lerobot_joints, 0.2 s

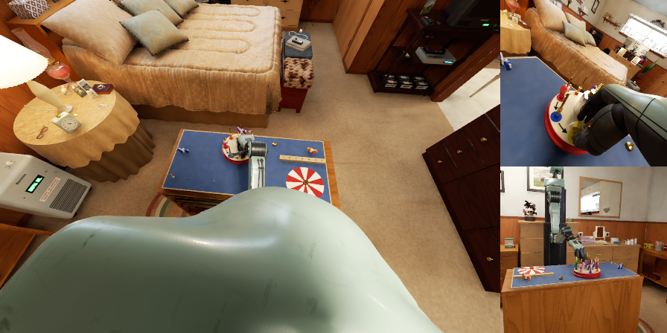R joints -20 3 109 13 -73 -7, 528 248 869, -1 15 -99, 86 50 7, 26, tips 20 34 149, 30 79 150, 8 79 150, -13 48 79. Torso joints 671. Base. Head 21 62. Camera 70 24 1636, 45 17 -88, 37 -93 0
{"j1.pos": -20.3, "j2.pos": 3.3, "j3.pos": 109.1, "j4.pos": 13.3, "j5.pos": -73.5, "j6.pos": -6.7, "grip.pos": 23, "thumb_x.pos": 19.6, "thumb_y.pos": 33.6, "thumb_z.pos": 148.8, "index_x.pos": 30.3, "index_y.pos": 79.0, "index_z.pos": 149.5, "middle_x.pos": 8.0, "middle_y.pos": 79.0, "middle_z.pos": 149.8, "ring_x.pos": -13.5, "ring_y.pos": 48.0, "ring_z.pos": 79.3, "t1.pos": 671.4, "forward.pos": 0.0, "left.pos": 0.0, "turn_left.pos": 0.0, "pan.pos": 21.4, "tilt.pos": 61.9}

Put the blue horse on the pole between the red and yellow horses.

{"j1.pos": -20.3, "j2.pos": 4.5, "j3.pos": 111.4, "j4.pos": 13.1, "j5.pos": -76.8, "j6.pos": -5.8, "grip.pos": 23, "thumb_x.pos": 18.9, "thumb_y.pos": 33.3, "thumb_z.pos": 148.8, "index_x.pos": 30.3, "index_y.pos": 79.1, "index_z.pos": 149.5, "middle_x.pos": 8.0, "middle_y.pos": 79.1, "middle_z.pos": 149.7, "ring_x.pos": -13.5, "ring_y.pos": 48.0, "ring_z.pos": 79.4, "t1.pos": 671.5, "forward.pos": 0.2, "left.pos": 0.0, "turn_left.pos": 0.0, "pan.pos": 21.3, "tilt.pos": 61.9}
